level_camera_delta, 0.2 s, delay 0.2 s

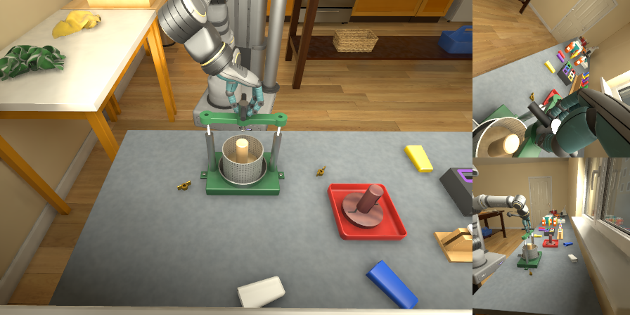R 17 338 451, 0 100 -5, 100 0 -1, 13, tips 13 25 104, 18 50 105, 3 52 105. Base. Camera 576, 0 74 67, 100 0 0

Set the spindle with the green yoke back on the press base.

R500506500503497499487t502516495i499491497m501493497 B500500500
